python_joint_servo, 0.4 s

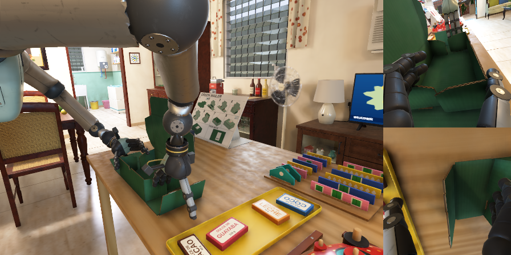R joints 89 55 -115 114 -60 -6 55, 433 -249 56, -1 14 -99, -1 99 14, 126, tips 0 -86 139, 23 86 139, 0 84 141, -23 83 142. L joints 48 57 -101 95 10 43 118, 438 87 82, 12 -99 -11, -94 -8 -32, 103, tips 0 80 143, 23 -42 147, 0 -41 146, -23 -57 145. Torso joints 763. Base. Camera 151 -751 411, 55 80 -25, 82 -58 -4
right.servo_j([1.555, 0.965, -2.014, 1.987, -1.039, -0.103, 0.960])
right.gripper.move(0.126)
right.move_thumb(0.000, -0.086, 0.139)
right.move_index(0.023, 0.086, 0.139)
right.move_middle(0.000, 0.084, 0.141)
right.move_ring(-0.023, 0.083, 0.142)
left.servo_j([0.838, 0.993, -1.767, 1.655, 0.174, 0.744, 2.059])
left.gripper.move(0.103)
left.move_thumb(0.000, 0.080, 0.143)
left.move_index(0.023, -0.042, 0.147)
left.move_middle(0.000, -0.041, 0.146)
left.move_ring(-0.023, -0.057, 0.145)
torso.move(0.763)
base.move(0.000, 0.000, 0.000)

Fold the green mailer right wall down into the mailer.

right.servo_j([1.548, 0.957, -2.013, 1.978, -1.031, -0.105, 0.958])
right.move_thumb(0.000, -0.078, 0.144)
right.move_index(0.023, 0.078, 0.145)
right.move_middle(0.000, 0.075, 0.146)
right.move_ring(-0.023, 0.074, 0.147)
left.servo_j([0.820, 0.985, -1.761, 1.633, 0.171, 0.755, 2.103])
left.gripper.move(0.100)
left.move_thumb(0.000, 0.076, 0.145)
left.move_index(0.023, -0.043, 0.147)
left.move_ring(-0.023, -0.043, 0.147)
